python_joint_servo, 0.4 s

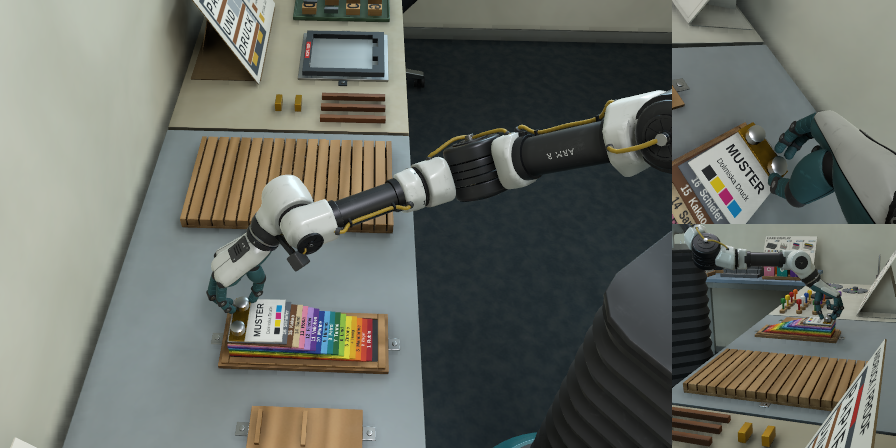R joints 10 49 72 46 -50 2, 455 -599 889, 0 1 -100, 96 -27 0, 26, tips 16 27 124, 24 68 125, 6 68 125, -10 41 65, -21 39 58. Torso joints 438. Base. Camera 747 57 1853, -41 -54 -74, -79 61 0
arm.servo_j([0.170, 0.847, 1.250, 0.807, -0.876, 0.043])
arm.gripper.move(0.026)
arm.move_thumb(0.016, 0.027, 0.124)
arm.move_index(0.024, 0.068, 0.125)
arm.move_middle(0.006, 0.068, 0.125)
arm.move_ring(-0.010, 0.041, 0.065)
arm.move_little(-0.021, 0.039, 0.058)
torso.move(0.438)
base.move(0.000, 0.000, 0.000)

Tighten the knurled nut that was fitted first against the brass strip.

arm.servo_j([0.180, 0.836, 1.227, 0.808, -0.871, 0.019])
arm.gripper.move(0.033)
arm.move_thumb(0.015, 0.023, 0.125)
arm.move_index(0.024, 0.071, 0.126)
arm.move_middle(0.006, 0.071, 0.125)
arm.move_ring(-0.010, 0.040, 0.066)
arm.move_little(-0.021, 0.039, 0.059)
